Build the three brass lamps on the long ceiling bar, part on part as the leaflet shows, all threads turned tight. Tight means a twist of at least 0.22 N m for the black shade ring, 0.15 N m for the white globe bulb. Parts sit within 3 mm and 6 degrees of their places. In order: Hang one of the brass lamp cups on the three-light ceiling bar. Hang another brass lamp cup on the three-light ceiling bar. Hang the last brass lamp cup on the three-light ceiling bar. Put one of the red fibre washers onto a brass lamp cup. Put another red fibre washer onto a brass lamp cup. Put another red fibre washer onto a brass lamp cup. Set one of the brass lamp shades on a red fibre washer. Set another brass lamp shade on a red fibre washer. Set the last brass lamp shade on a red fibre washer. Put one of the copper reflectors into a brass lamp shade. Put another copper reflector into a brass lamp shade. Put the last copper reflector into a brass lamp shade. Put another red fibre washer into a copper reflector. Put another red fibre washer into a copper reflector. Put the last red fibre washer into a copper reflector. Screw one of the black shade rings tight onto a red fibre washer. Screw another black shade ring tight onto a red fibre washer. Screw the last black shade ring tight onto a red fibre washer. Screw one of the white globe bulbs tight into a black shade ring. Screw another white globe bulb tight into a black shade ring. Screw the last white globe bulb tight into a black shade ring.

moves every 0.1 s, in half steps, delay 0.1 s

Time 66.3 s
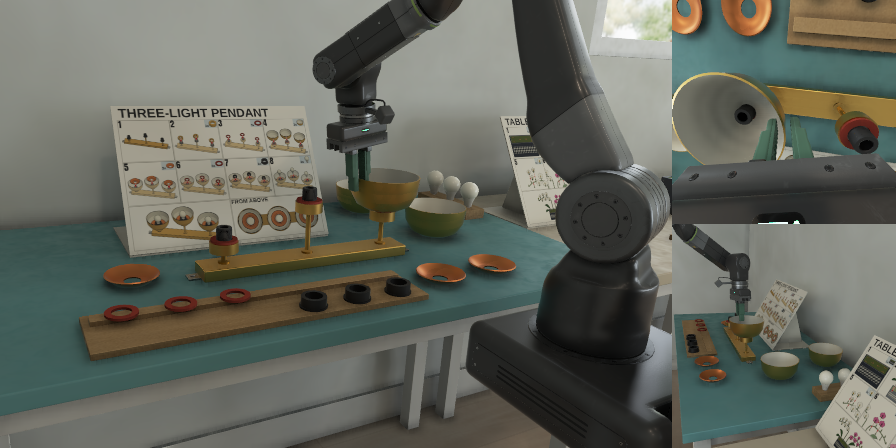C518 R511574536510599507422512439015e550459474

R500470497
R500458497
R503456500
R516460512499500502505
R533464530498500503500
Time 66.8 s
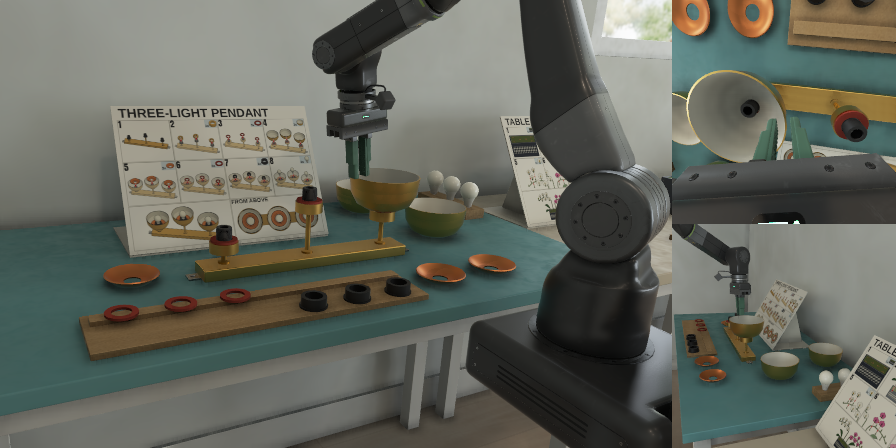C518 R511566536510599507422512439015e553457472

R557476550496500505500
R577492570495500506500
R589502582494500508500
R592508584494500508500
R592514584494500508500
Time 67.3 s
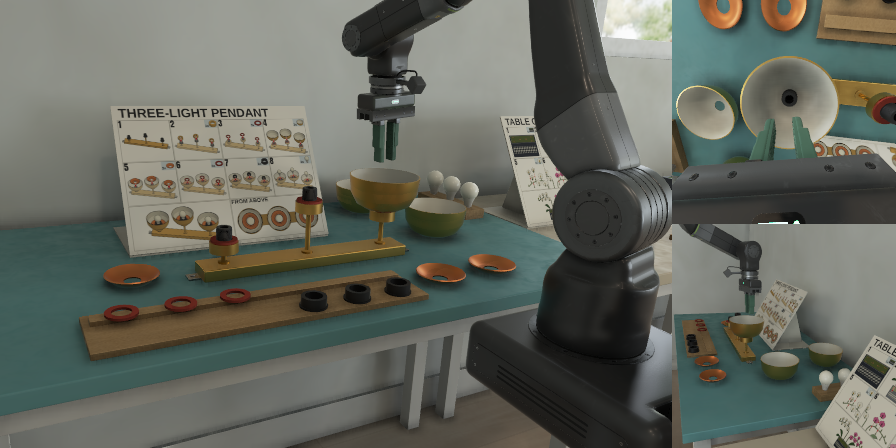C518 R526562551505600503421506439020e560456478

R592522584494500508500
R589534582495500506500
R587548578497500508500
R584556575497500508500
R582558574495500506500
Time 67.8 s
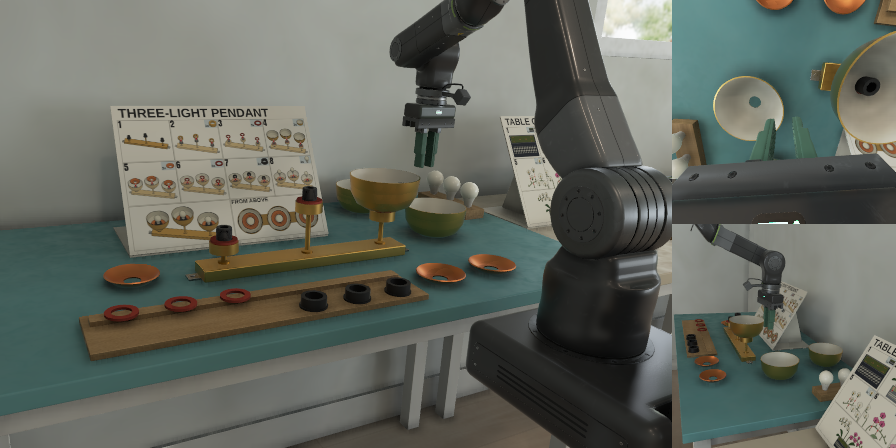C518 R549570573497600498421496438020e566464497

R579558572495500506500
R576556569496500505500
R562546557498500503500
R544532541499500504500
R526518522
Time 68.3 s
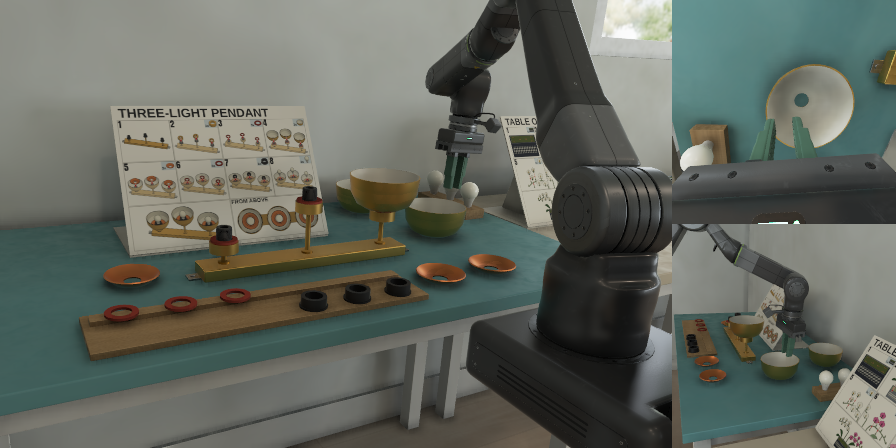C518 R569585593492599493422489439020e574478517

R511506508
hold
hold
hold
hold
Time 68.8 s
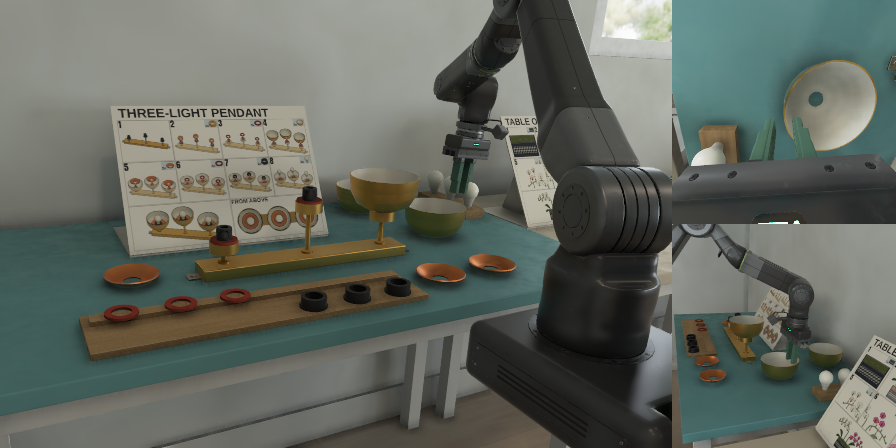C518 R572587596490599493422488439020e576481521

hold
R498498496
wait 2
R498498499
hold
R500500497
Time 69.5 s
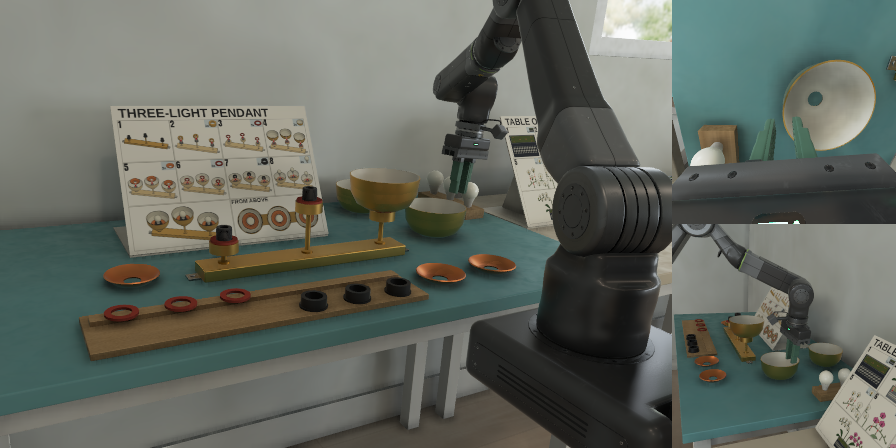C518 R572587596490599493422488439020e575481521

R500510497
R498524496
R495538496
R495542496
R496534495
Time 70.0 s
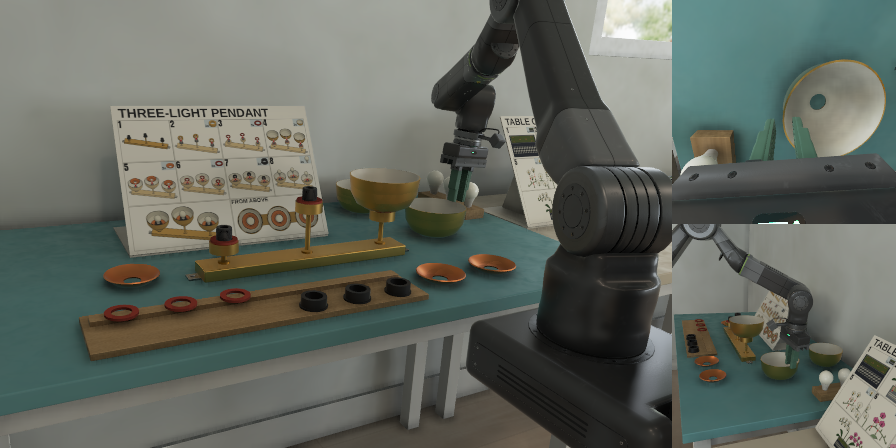C518 R571592596490599493422488439020e575482522

R498522496500500500493
hold
R500502497
hold
R498498499500500500495
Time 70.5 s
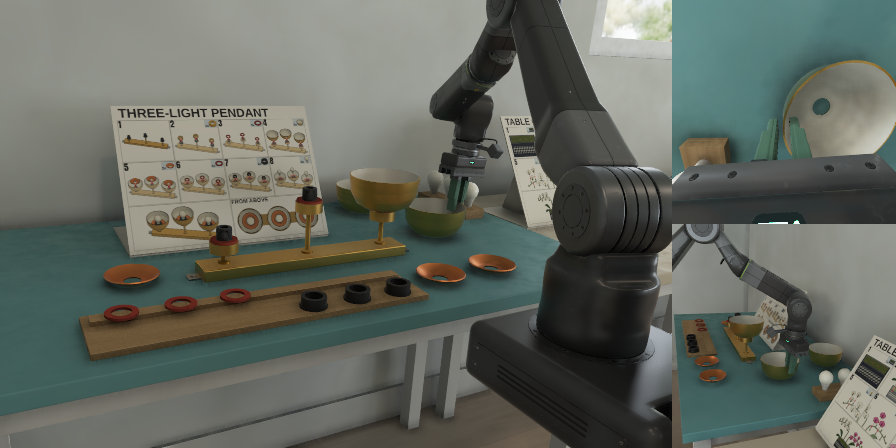C518 R571598595490599493422488439013e574485524

hold
R500498497500500500497
hold
R500496497500500500497
R500480497
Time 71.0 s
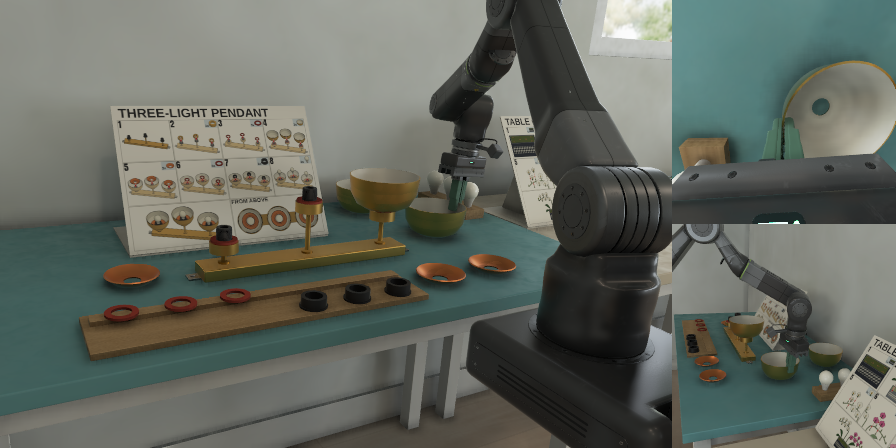C518 R571598595490599493422488439002e574485524

R497456498
R490422490500500500504
R482398484
R471384476
R463380470
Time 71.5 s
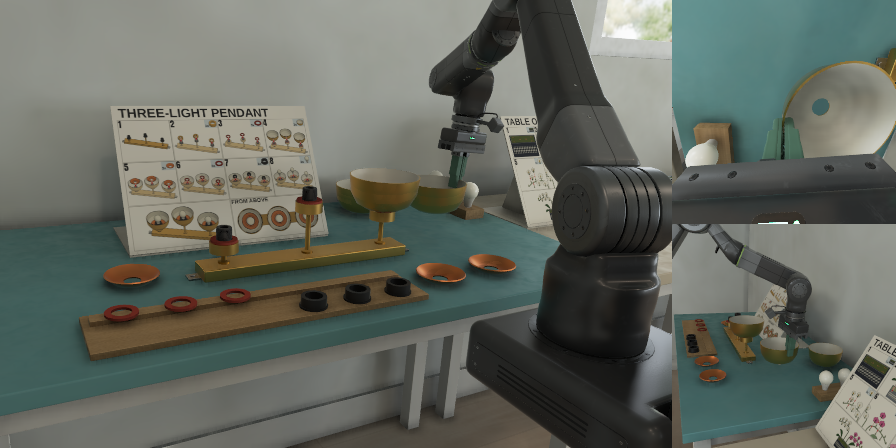C518 R569584594491599493422488439001e574478518

R453382462
R446392455
R430418443
R417444430
R406470422
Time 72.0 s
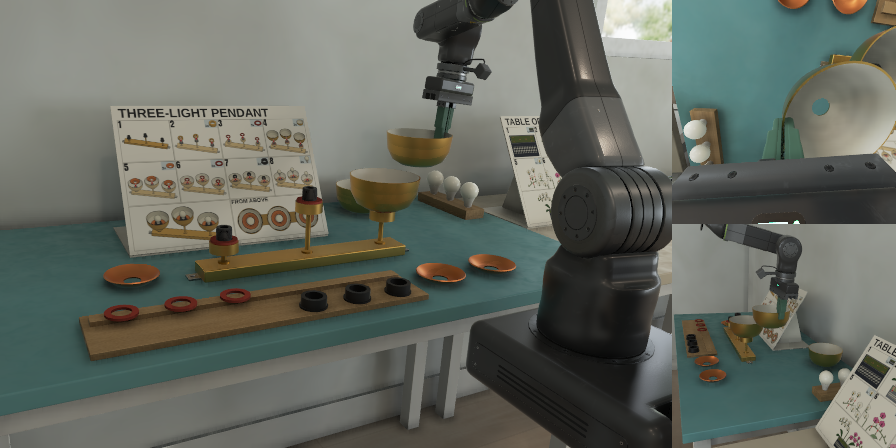C518 R556556583491599493422488439001e571465500

R401486418
R400496417
R398498416
R400498417
R400498417
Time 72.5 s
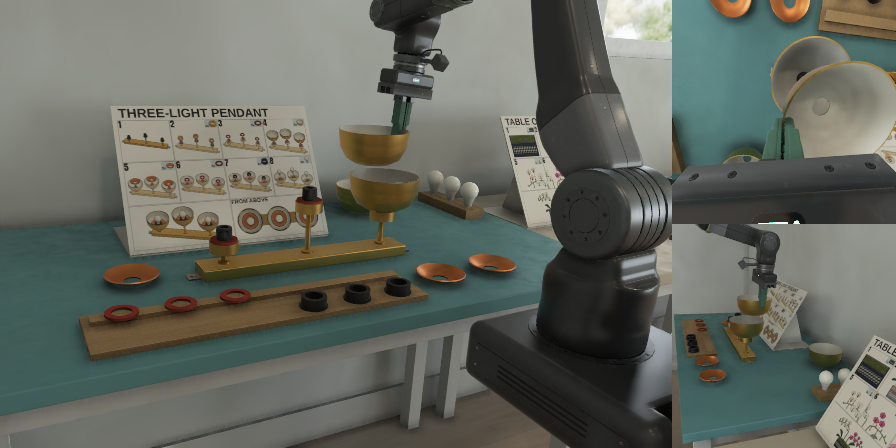C518 R528552559491599493422489439001e565458485

R403502420
R408506423
R426514439
R446522455
R466524469
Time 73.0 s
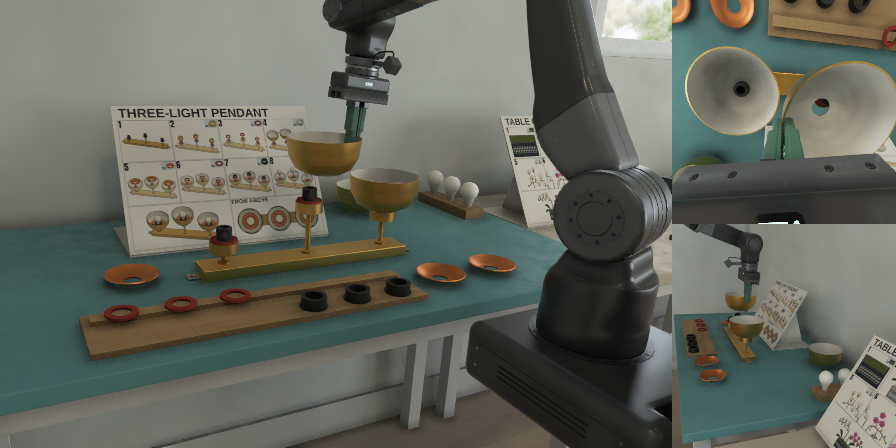C518 R505555540491599493422489439001e558456475

R478522479
R490512490
hold
R501496498
hold
hold
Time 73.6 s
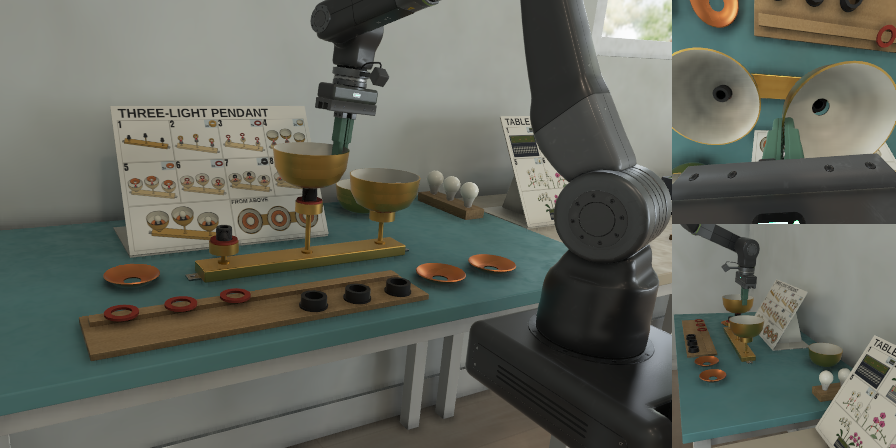C518 R500559536491599493422488439001e555457474

hold
hold
R503498500
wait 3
R502500497
R502502497
R502508497
R501512498
